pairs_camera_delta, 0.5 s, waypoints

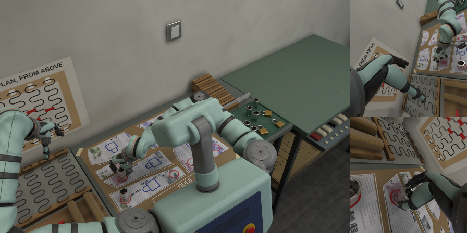R -223 228 1215, 3 76 65, -91 -24 33, 44, tips 13 11 105, 18 67 105, 4 68 106. L -380 89 924, 3 76 65, -13 65 -75, 81, tips 13 10 103, 18 -89 104, 3 -90 105. Base. Camera 1800, -3 -76 -65

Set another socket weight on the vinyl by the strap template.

R: position x=+16 y=-39 z=-24 rotation rx=+0.0 ry=+0.0 rz=+0.0 grip=+1 thumb thumb_x=+0 thumb_y=-1 thumb_z=+0 index index_x=+0 index_y=+0 index_z=+0 middle middle_x=+0 middle_y=+0 middle_z=+0 | L: position x=+0 y=+0 z=+0 | base forward=+0 left=+0 turn_left=-0.1
